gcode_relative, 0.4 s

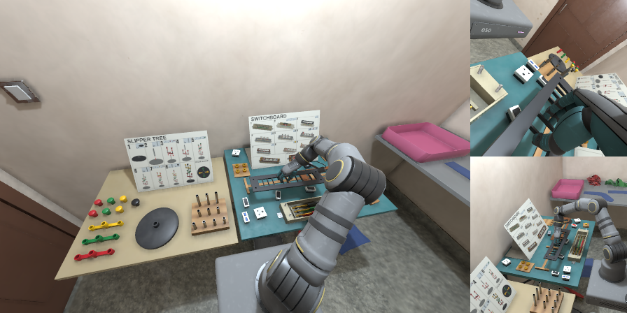R 429 -168 102, 1 0 -100, -1 100 0, 21, tips 13 23 104, 17 56 105, 3 56 105. Base. Head -10 44. Camera 21 144 694, 71 -12 -69, -17 -98 0

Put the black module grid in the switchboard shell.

G91 G1 X-73.0 Y-75.2 Z-0.8 A0.0 B0.0 C0.0 S6.3
